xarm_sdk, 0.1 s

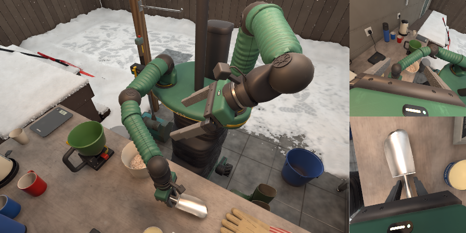R 521 149 910, -3 12 -99, 97 23 0, 39. L 462 183 1383, 24 -75 -62, -94 -33 3, 110. Base. Camera 753 383 1750, -55 -43 -71, -56 83 -6
right.set_servo_cartesian([521.2, 149.1, 910.1, -179.9, -6.8, 103.4])
right.set_gripper_position(299)
left.set_servo_cartesian([462.1, 182.5, 1382.7, 177.3, -51.6, -68.6])
left.set_gripper_position(850)
base.move(0.0, 0.0, 0.0)

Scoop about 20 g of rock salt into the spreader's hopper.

right.set_servo_cartesian([521.2, 146.4, 919.9, -179.9, -17.9, 103.4])
left.set_servo_cartesian([462.1, 181.6, 1382.7, 177.4, -51.6, -68.6])
base.move(0.1, 0.0, 0.0)
